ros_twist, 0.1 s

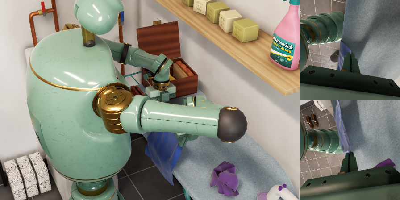R 318 -135 984, -8 30 -95, 100 2 -8, 2. L 317 54 985, -7 -10 -99, 100 1 -7, 2. Base. Camera -268 -1173 2016, 33 75 -58, 91 -41 -1

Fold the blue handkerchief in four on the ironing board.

right_twist: {linear: {x: 0.120, y: 0.003, z: -0.010}, angular: {x: 0.00, y: -0.16, z: 0.00}}
right_gripper: {position: 0.000}
left_twist: {linear: {x: 0.118, y: 0.000, z: -0.011}, angular: {x: 0.01, y: -0.14, z: 0.09}}
left_gripper: {position: 0.000}
cmd_vel: {linear: {x: 0.000, y: 0.000}, angular: {z: 0.00}}
